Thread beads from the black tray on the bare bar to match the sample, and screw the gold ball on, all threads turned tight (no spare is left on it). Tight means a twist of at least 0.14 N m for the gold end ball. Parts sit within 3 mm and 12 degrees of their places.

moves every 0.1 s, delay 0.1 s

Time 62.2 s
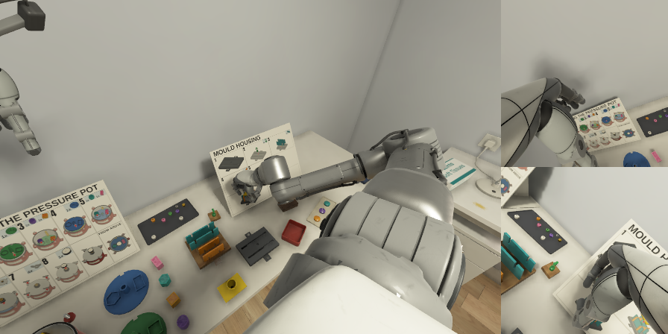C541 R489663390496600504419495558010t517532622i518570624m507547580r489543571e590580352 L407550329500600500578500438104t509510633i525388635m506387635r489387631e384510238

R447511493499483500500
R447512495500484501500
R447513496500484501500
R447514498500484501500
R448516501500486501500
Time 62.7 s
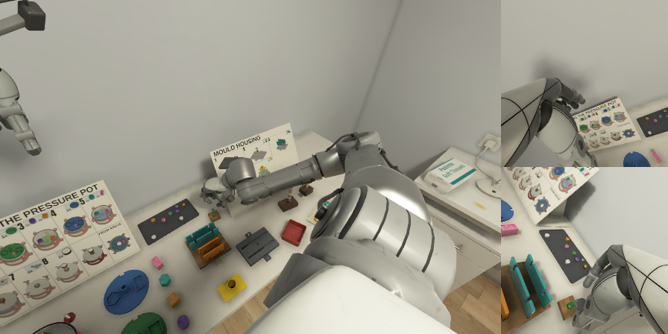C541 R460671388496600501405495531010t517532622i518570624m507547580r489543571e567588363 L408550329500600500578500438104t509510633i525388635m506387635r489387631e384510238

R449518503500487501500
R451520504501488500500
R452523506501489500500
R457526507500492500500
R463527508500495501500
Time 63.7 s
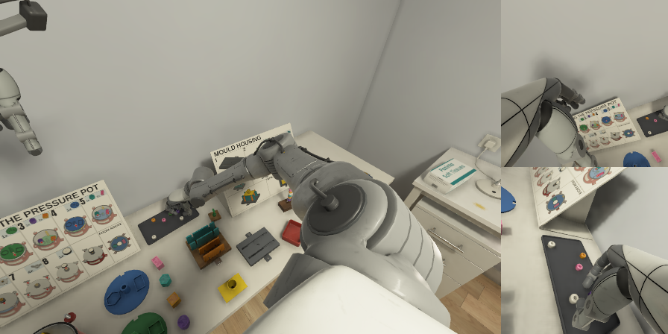C541 R427693393495600500400495508010t517532622i518570624m507547580r489543571e523594367 L408550329500600500578500438104t509510633i525388635m506387635r489387631e384510238

hold
hold
hold
R501503496
R502508494
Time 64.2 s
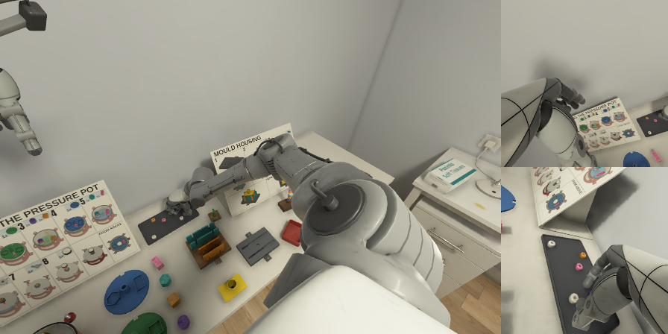C541 R427693393495600500400495508010t517532622i518570624m507547580r489543571e523594367 L408550329500600500578500438104t509510633i525388635m506387635r489387631e384510238

R502510495
R501510497
R500508497
R500506498
hold
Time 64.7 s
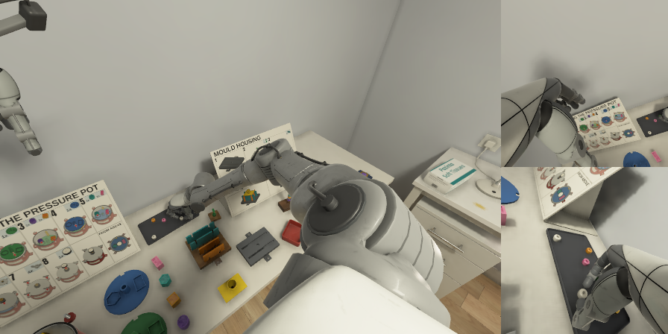C541 R427699392494600500400494508010t517532622i518569624m507547580r489543571e521597365 L408550329500600500578500438104t509510633i525388635m506387635r489387631e384510238

hold
Ri500498500
Rt501504501i501495500
hold
Rt501504500i501494499
Rt501505500i500494500
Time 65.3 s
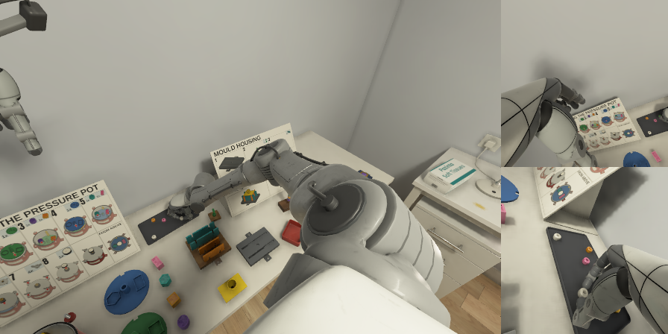C541 R427699393495600500400495508005t517535622i519565624m507547580r489543571e520597365 L408550329500600500578500438104t509510633i525388635m506387635r489387631e384510238

Rt500502500i500497500
Rt500504499i500497498r500500499
Rt500507497i501494496m500500497r500500497
Rt501510496i502491495
R501494497t501510497m500500496r500500497
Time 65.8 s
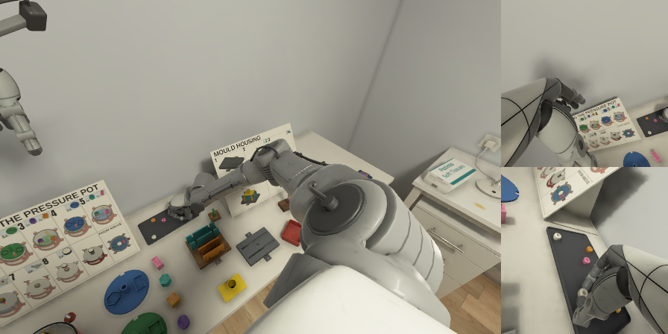C541 R427699392495600500400495508002t517536622i519563623m507547578r489543569e520597365 L408550329500600500578500438104t509510633i525388635m506387635r489387631e384510238

R502486497t500509498m500500497r500500497
R505476495t500509498m500500497r500500497
R511467494t500509497m500500497r500500497
R523463491500502500500t501509497m500500497r500501497
R534461489499504500500
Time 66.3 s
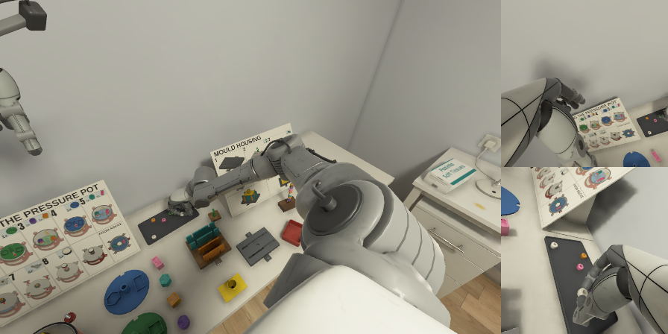C541 R433686391495600501401495509002t517537622i519563623m507547573r489544564e534593368 L408550329500600500578500438104t509510633i525388635m506387635r489387631e385510238

R543464489499507500500t500509497m500500497r500501497
R547469490499510500500
R549474491499511500500t501509497m500500497r500501498
R550477493500512500500
R552480496500514500500t501509497m500501498r500502499
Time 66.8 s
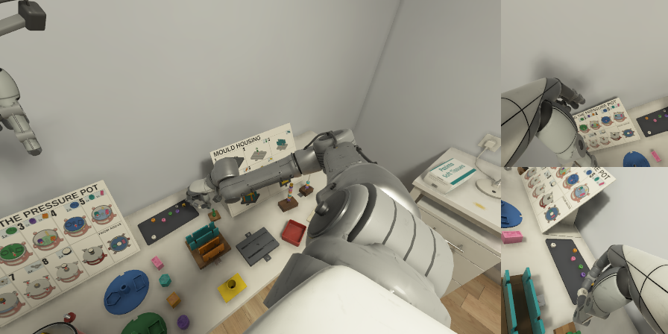C541 R457670387495600502404495527002t517537622i519563623m507547569r489545561e564588364 L408550329500600500578500438104t509510633i525388635m506387635r489387631e384510238

R554482498499515500500
R554485501499515500500
R555487503500516500500
R555488505500517500500
R555489507500517499500
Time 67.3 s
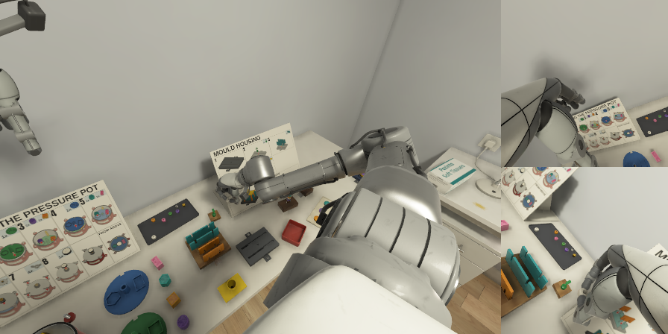C541 R486662389495600503416494554002t517537622i519563623m507548568r489547560e589579354 L408550329500600500578500438104t509510633i525388635m506387635r489387631e384510238

R555491509500518499500
R554493511500518500500e527480482
R554495514500518500500e523482483
R554495517500518499500e522484482
R553496519500517499500
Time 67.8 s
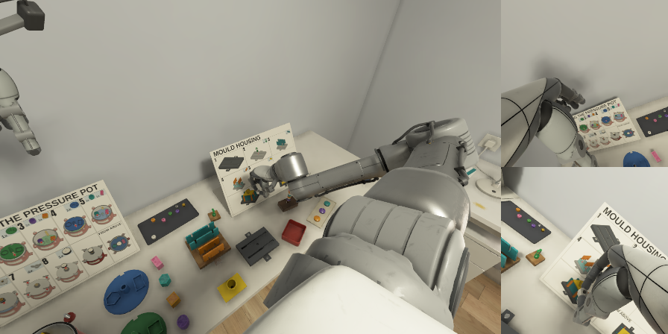C541 R517658398496600504440494580002t517537622i519563623m507548568r489547560e604568343 L407550329500600500578500438104t509510633i525388635m506387635r489387631e383510238

R552498520500517499500
R552499522500517499500
R551499525500516500500
R550501527500514500500
R548502529501514499500e504498495
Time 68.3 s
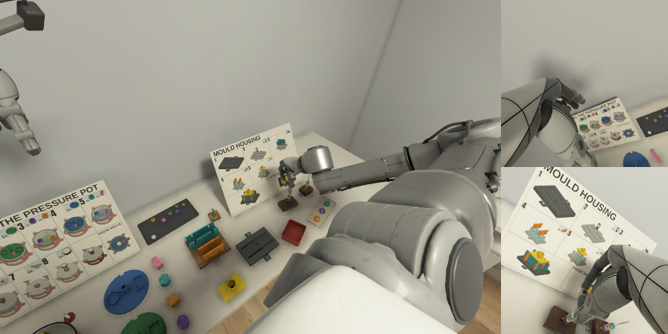C541 R541658410497600504462495592002t517537622i519563623m507548568r489547560e612564335 L407550329500600500578500438104t509510633i525388635m506387635r489387631e383510238

R547503531501513499500e500500500
R545505533500511499500e496501505
R542506534500509499500e493504508
R537507532501506499500e491505510
R527507525
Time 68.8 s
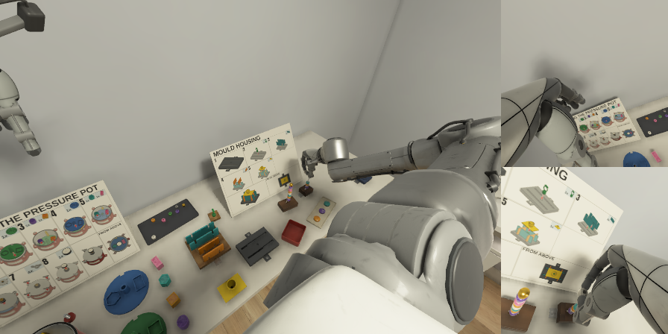C541 R564662428499600504480496598002t517537622i519563623m507548568r489547560e610564337 L407550329500600500578500438104t509510633i525388635m506387635r489387631e383511238

R517506516501501500500
R508503507501501500500
hold
hold
hold
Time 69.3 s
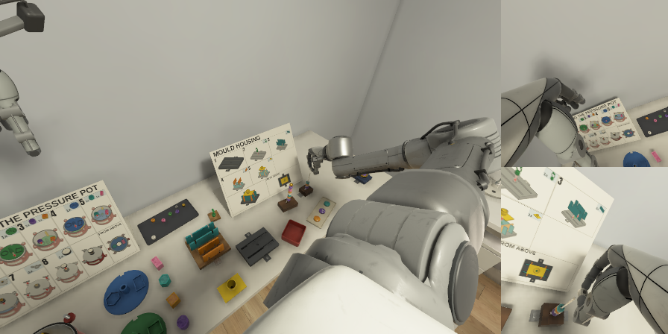C541 R568664433499600505481495598002t517537622i519563623m507548568r489547560e608566339 L407550329500600500578500438104t509510633i525388635m506387635r489387631e383511238

R501504498
R500508499
R500510499
R500508499
R500506498
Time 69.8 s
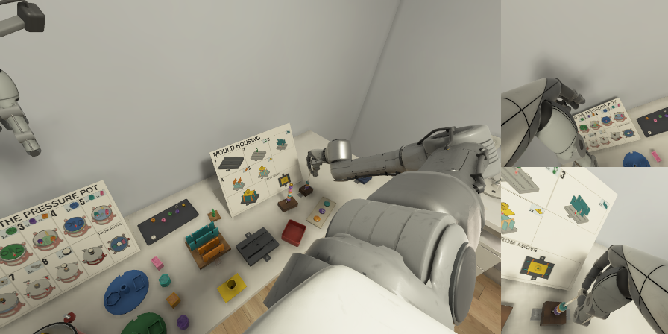C541 R569668433499600505481495598002t517537622i519563623m507548568r489547560e608571339 L407550329500600500578500438104t509510633i525388635m506387635r489387631e383510238

R499504498
R500502498
hold
hold
R501505498
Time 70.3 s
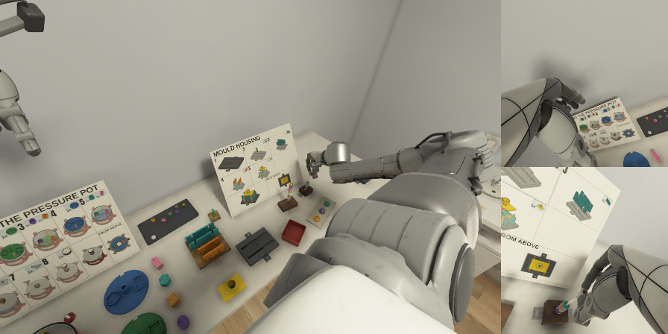C541 R568670433499600505481495598002t517537622i519563623m507548568r489547560e607572339 L407550329500600500578500438104t509510633i525388635m506387635r489387631e383511238

R501512498
R500519499
R499524499
R499521499
R500515498t501507498i501494498
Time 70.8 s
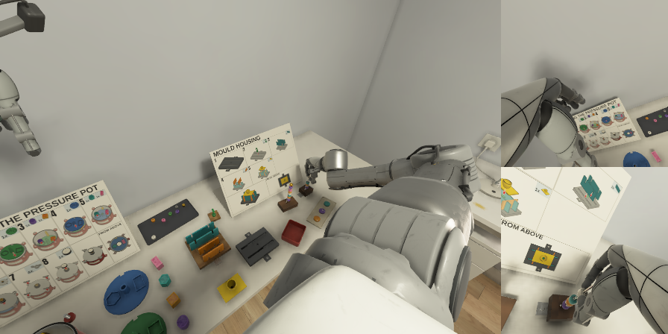C541 R568680433499600505481495598002t517537622i519563623m507548568r489547560e605583338 L407550329500600500578500438104t509510633i525388635m506387635r489387631e383510238

Rt500502499i500498499
R500501498t500499500i500500499
R501499498i500500499
Rt500499500i500501500
Ri500501500
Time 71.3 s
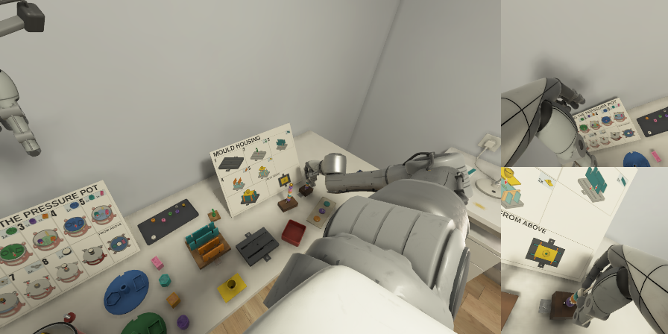C541 R569682433499600505481495598005t517535622i519565623m507548568r489547560e604585337 L407550329500600500578500438104t509510633i525388635m506387635r489387631e383511238

Rt500497500i500503500
hold
Rm500500501r500499501
Ri499502500m500499506r500498505
R500497498m500498508r500499506
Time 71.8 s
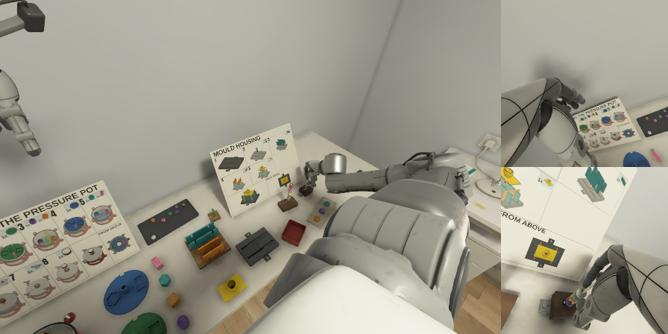C541 R569682433499600505481495598009t517532622i519568623m507548570r489546562e604585337 L407550329500600500578500438104t509510633i525388635m506387635r489387631e383511238

R500490498m500499508r500499506
R500479498m500500506r500499505
R500466498m500501504r500498505
R498458497
R486461487
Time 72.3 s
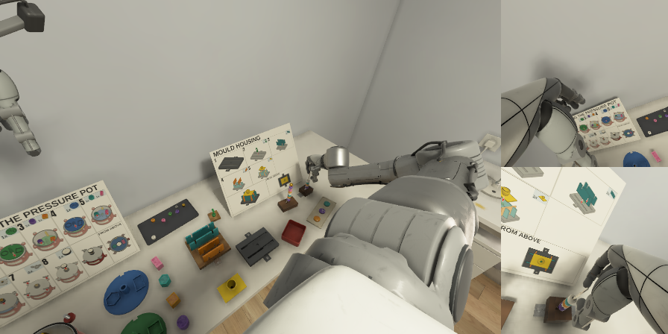C541 R568669433499600506481494598009t517532622i518569623m507547579r489543571e608573338 L407550329500600500578500438104t509510633i525388635m506387635r489387631e383510238

R474469476m500500501e507473499
R465479469
R459487467499499500500
R456493468499498500500
R454495470500497500500
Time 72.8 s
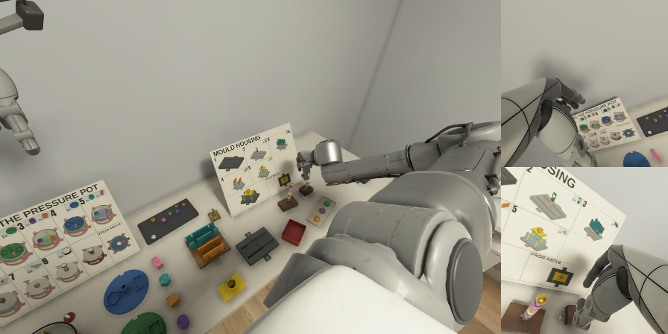C541 R547659417499600506479494598009t517532622i518569623m507547580r489543571e611567336 L407550329500600500578500438104t509510633i525388635m506387635r489387631e383510238

R453496471500497501500e492511507
R453498471499497501500e489512510
R453499473499497500500e486517512
R452500475500497500500e483524512
R451501477500496500500e480526513
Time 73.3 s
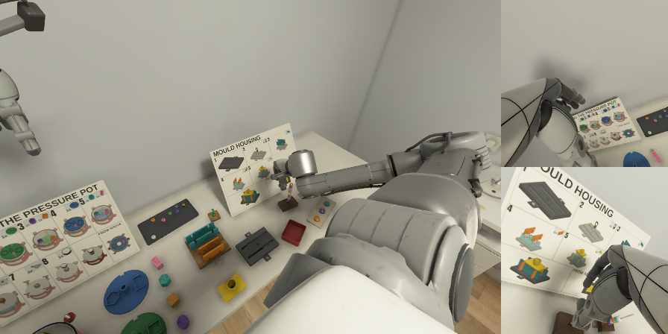C541 R524659404499600506475494597009t517532622i518569623m507547580r489543571e605576340 L407550329500600500578500438104t509510633i525388635m506387635r489387631e383510238

R450503478499496500500e476529514
R450504480499496501500e473532513
R450504481500496501500e470534512
R450505482500496500500e466535511
R449506484500496500500e462535510
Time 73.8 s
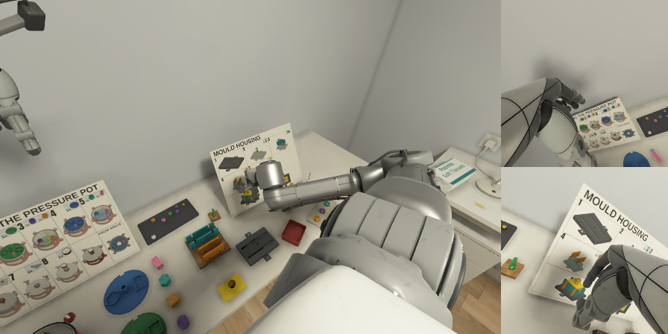C541 R497662394499600505468495595009t517532622i518569623m507547580r489543571e591593346 L407550329500600500578500438104t509510633i525388635m506387635r489387631e384510238

R449507485500496500500e460533509
R449508486500496501500e458532508
R448509488500496501500e456529507
R448509490500496500500
R449510492500497500500
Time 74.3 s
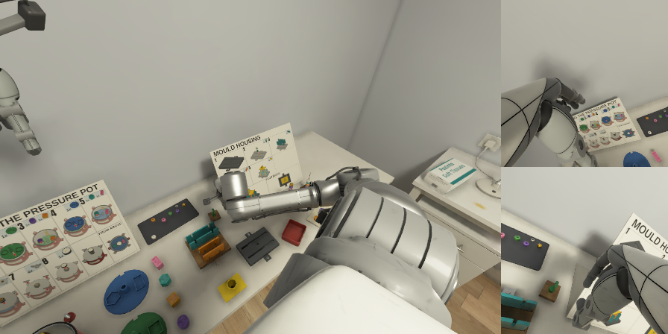C541 R466667387499600505461495592009t517532622i518569623m507547580r489543571e568610350 L408550329500600500578500438104t509510633i525388635m506387635r489387631e384510238

R449511492500497501500
R449511493500496501500
R449512495500496501500
R449514497500497500500e450511500
R449514499501497500500e449508498
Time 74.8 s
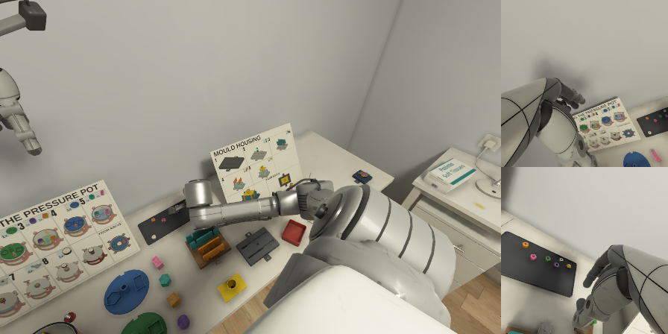C541 R438675385499600504455496589009t517532622i518569623m507547580r489543571e542619350 L408550329500600500578500438104t509510633i525388635m506387635r489387631e384510238

R450515501501497501500e449506495
R451516501500498501500e449505493
R451517503500498501500e448503491
R452518505501498501500e446500489
R455519506501498501500
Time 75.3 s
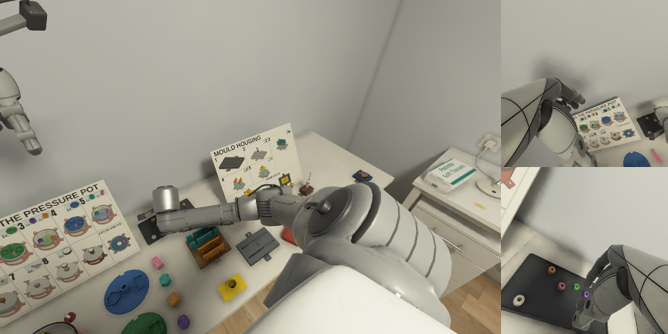C541 R411685387499600504451496587009t517532622i518569623m507547580r489543571e514621346 L408550329500600500578500438104t509510633i525388635m506387635r489387631e385510238

R459520507
R471517506
R484513504
R494507501
hold
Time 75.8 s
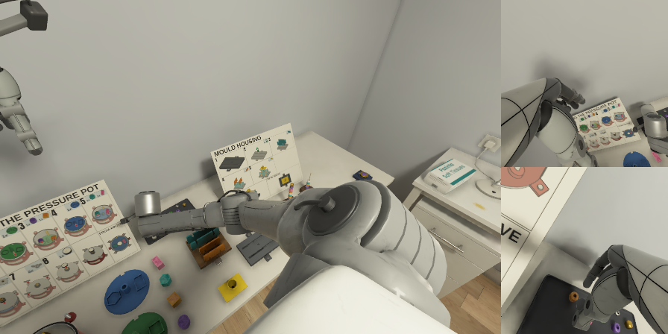C541 R399693390498600504450495587009t517532622i518569623m507547580r489543571e496619340 L408550329500600500578500438104t509510633i525388635m506387635r489387631e385510238

hold
R502499500
R501500499
R499504499
R498508498
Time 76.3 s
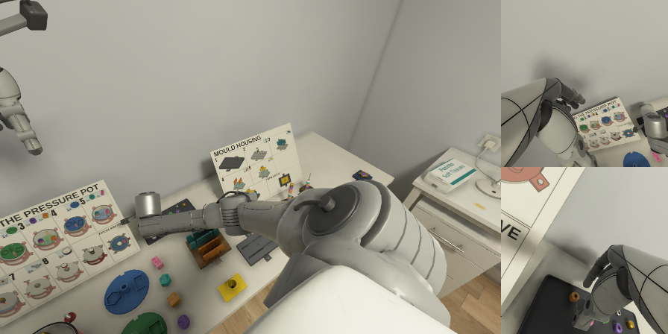C541 R399694390498600505451495587009t517532622i518569623m507547580r489543571e495620339 L408550329500600500578500438104t509510633i525388635m506387635r489387631e385510238

R499509498
R500508497
R502504496
R504500494
R504498492
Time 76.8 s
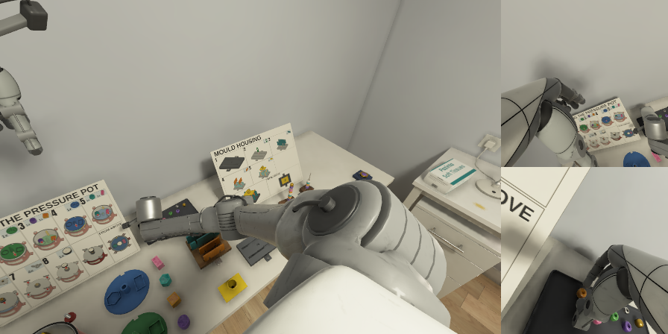C541 R399697388498600505451495587009t517532622i518569623m507547580r489543571e494621337 L408550329500600500578500438104t509510633i525388635m506387635r489387631e385510238

R505499491
R505500491
R504500493
R501499499
R499498504
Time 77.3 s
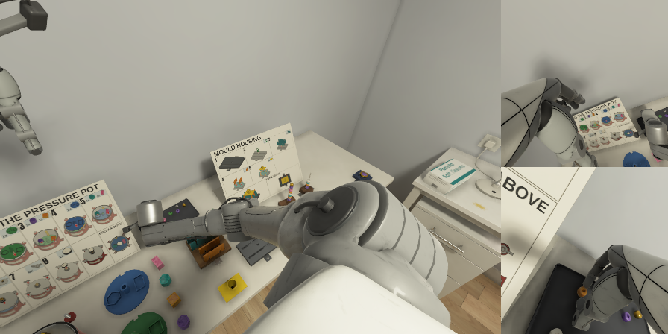C541 R401698386498600505451495587009t517532622i518569623m507547580r489543571e497622337 L408550329500600500578500438104t509510633i525388635m506387635r489387631e385510238

R498497504
hold
hold
hold
R501500497
R501502496
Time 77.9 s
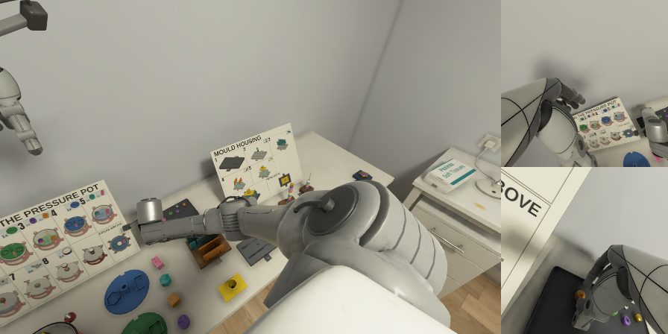C541 R400697387498600505451495587009t517532622i518569623m507547580r489543571e496622337 L408550329500600500578500438104t509510633i525388635m506387635r489387631e385510238

R500503496
R500503498
R501501499
Ri500500501
R501500499t500500501
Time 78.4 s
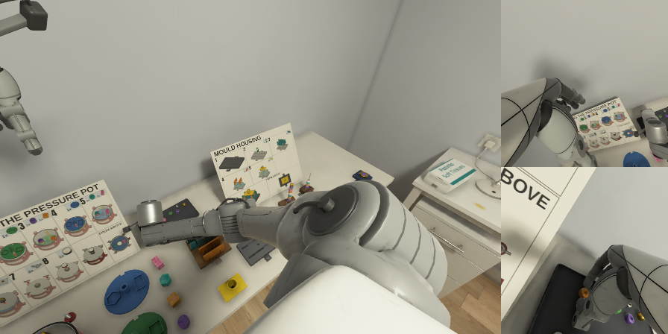C541 R400699387498600505451495587009t517532622i518569624m507547580r489543571e495622336 L408550329500600500578500438104t509510633i525388635m506387635r489387631e385510238

Rt500500501
Rt500504501i500496500
Ri501495500
R501500499t501505500i501495500
Rt501505500i501495500
Rt501505500i500495500
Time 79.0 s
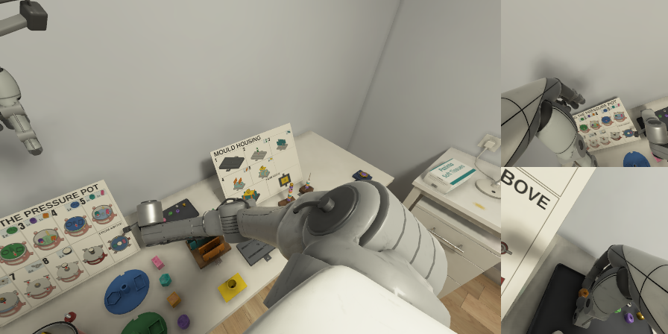C541 R400699387498600505451495587004t517536622i519565624m507547580r489543571e495622336 L408550329500600500578500438104t509510633i525388635m506387635r489387631e384510239

Rt500502499i500498499
Rt501506498i501495497m500500498r500501498
Rt501509496i502491495m500500496r500500497
Rt501510497r500500497
R501499498t501509497i501491496m500500497r500500497
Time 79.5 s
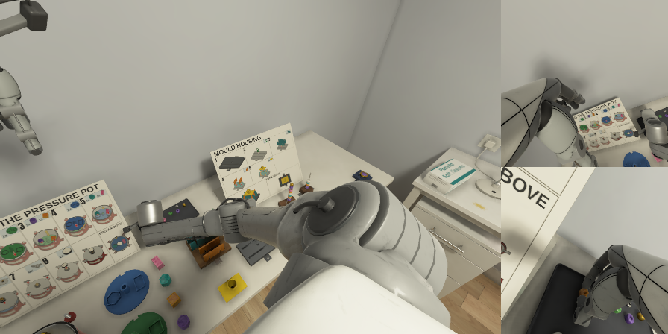C541 R400699387498600505451495587002t518537621i520563623m507547577r489543569e495622336 L408550329500600500578500438104t509510633i525388635m506387635r489387631e385510238

R501494498t501509497m500500497r500500497
R503488499t500508497m500500497r500500497e503496507
R511481499t500508498m500500497r500500497e516497513
R521475498t500508498m500500497r500501497e528499516
R533471499t500508498m500500497r500501497e539499518
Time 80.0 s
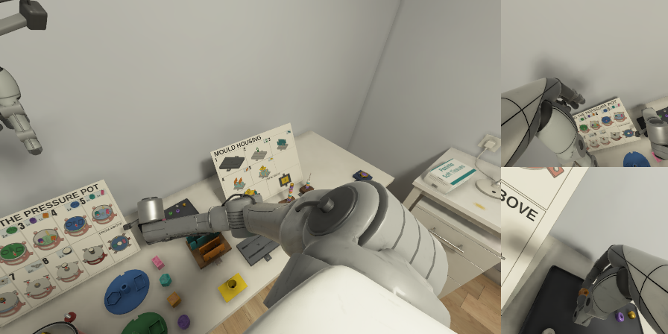C541 R405692386497600505451494587002t517537622i519563623m507547572r489544564e504622341 L408550329500600500578500438104t509510633i525388635m506387635r489387631e385510238

R541468500499501500500t500509497m500500497r500501497e545498518
R546470501499503500500t500509497m500501497r500501498e545497516
R547472501500505500500t500509497e543495513
R548474503500506499500t500509497m500501499r500502499
R548475503499506499500t500509497m500501499
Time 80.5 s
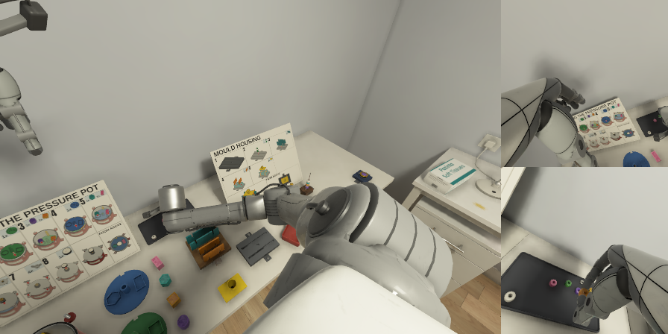C541 R428677388497600506456494590002t518537622i519563623m507548568r489546561e530621349 L408550329500600500578500438104t509510633i525388635m506387635r489387631e384510238

R549477504499506499500t500509497
R551478506500507499500t500509497
R552480507500508499500t500508497e540487506
R551481507499508499500t500508497
R551482508499508499500t500508498
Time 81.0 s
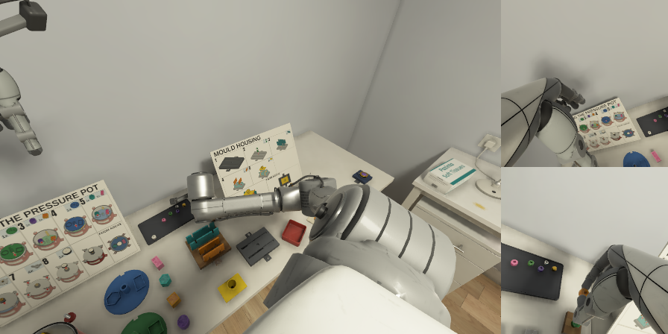C541 R455666391498600505468494595003t518537621i519563623m507549567r489547560e553615352 L408550329500600500578500438104t509510633i525388635m506387635r489387631e384510238

R551483509500508499500t500508498
R552486510500509499500t500508498
R553487511500509499500t500509497e538480497
R553488512500509499500t500509497e537478497
R552489512500509500500t500509497e536478495
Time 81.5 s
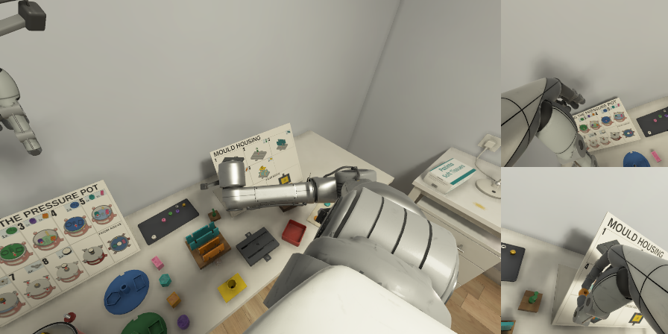C541 R483658397499600505484494599003t518537622i519563623m507549567r489547560e576605350 L408550329500600500578500438104t509510633i525388635m506387635r489387631e384510238

R552491513500509500500t500509497e534478493
R552492514500509499500t500508497e531477492
R552494515500509499500t500508497e529477491
R551495516500509499500t500508497e528478490
R551497516500508499500t500508498e524480490
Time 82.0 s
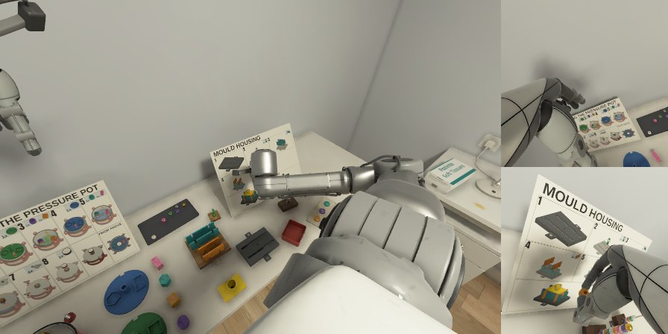C541 R511655406500600505500495600003t518537621i519563623m507549567r489547560e594592345 L408550329500600500578500438104t509510633i525388635m506387635r489387631e384510238

R551498517500508499500t500508498e522482489
R551499518501508500500t500508498e520483489
R551502518501508500500t500509497e517486489
R550503519501507499500t500509497e514488490
R549504520501506499500t500509497e511492491
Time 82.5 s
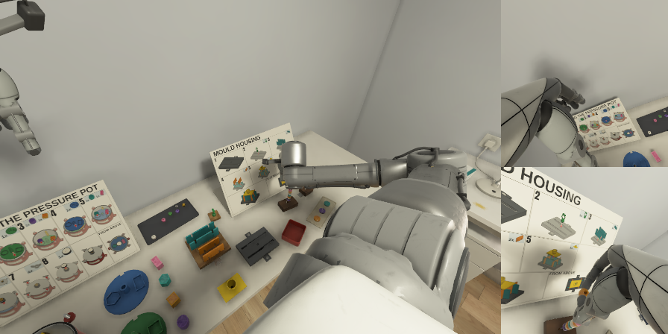C541 R538656417501600505514495599003t518537622i519563623m507549567r489547560e605582338 L407550329500600500578500438104t509510633i525388635m506387635r489387631e383510238

R548506522500506500500t500508497e508495493
R548508522500505500500t500508497e505496496
R545510522501504500500t499508498e503499497
R542511521501503499500t499508498
R531510516t499508498
